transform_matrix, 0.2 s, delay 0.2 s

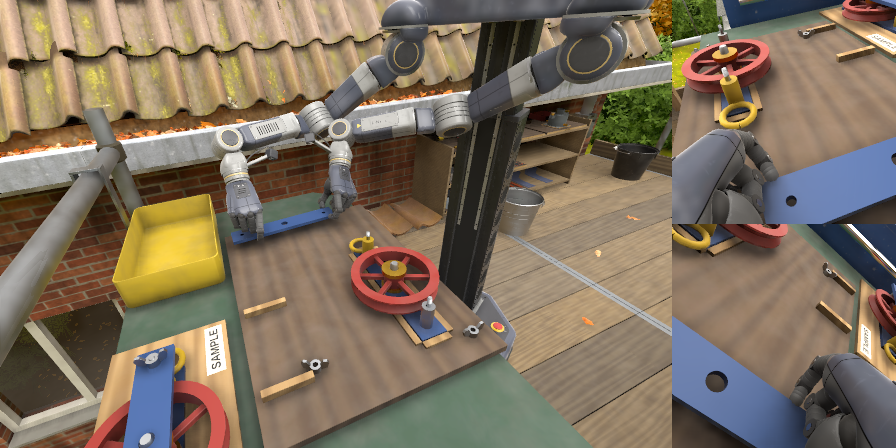R 571 -317 835, -1 0 -100, 43 90 0, 27, tips 16 18 108, 16 77 108, 6 44 64, -10 41 57, -22 41 52. L 402 -238 838, 42 -20 -88, -42 -91 0, 27, tips 16 -18 108, 16 -77 108, 6 -44 64, -10 -41 57, -22 -42 52. Base. Camera 929 291 1266, -62 -58 -52, -66 75 -5
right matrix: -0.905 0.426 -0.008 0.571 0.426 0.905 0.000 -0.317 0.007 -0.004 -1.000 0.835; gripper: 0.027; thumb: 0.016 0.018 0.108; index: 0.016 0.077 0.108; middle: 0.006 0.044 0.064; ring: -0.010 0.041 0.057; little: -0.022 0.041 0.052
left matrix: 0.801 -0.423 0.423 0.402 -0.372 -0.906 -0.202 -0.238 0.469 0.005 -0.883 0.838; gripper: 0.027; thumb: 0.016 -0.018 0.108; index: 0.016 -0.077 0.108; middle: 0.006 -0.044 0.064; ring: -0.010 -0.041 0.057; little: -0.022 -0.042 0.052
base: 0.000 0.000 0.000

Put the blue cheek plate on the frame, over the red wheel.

right matrix: -0.845 0.534 -0.007 0.567 0.534 0.845 0.002 -0.299 0.007 -0.002 -1.000 0.890; gripper: 0.013; thumb: 0.018 0.043 0.098; index: 0.020 0.052 0.096; middle: 0.006 0.045 0.063; ring: -0.010 0.043 0.055; little: -0.021 0.041 0.051
left matrix: 0.756 -0.523 0.395 0.408 -0.459 -0.852 -0.250 -0.202 0.467 0.008 -0.884 0.891; gripper: 0.012; thumb: 0.018 -0.043 0.099; index: 0.021 -0.053 0.097; middle: 0.006 -0.045 0.063; ring: -0.010 -0.043 0.055; little: -0.022 -0.042 0.051
base: 0.000 0.000 -0.001
